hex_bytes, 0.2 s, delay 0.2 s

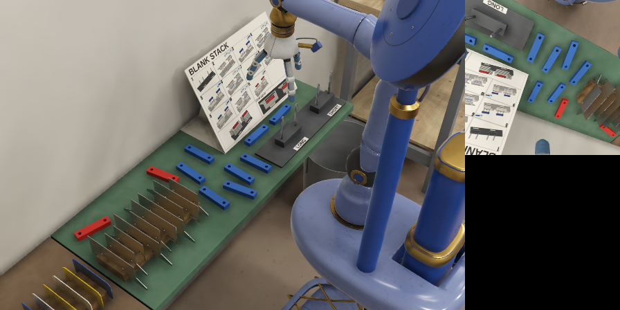R 118 1014 1331, 0 100 0, -66 0 -75, 142, tips 0 -82 147, 71 41 147, -71 41 147. Base. Camera 1379, -1 70 72, 100 1 0

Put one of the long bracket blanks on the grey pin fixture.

800800800800800800000800800800800800800800800800877A188EA
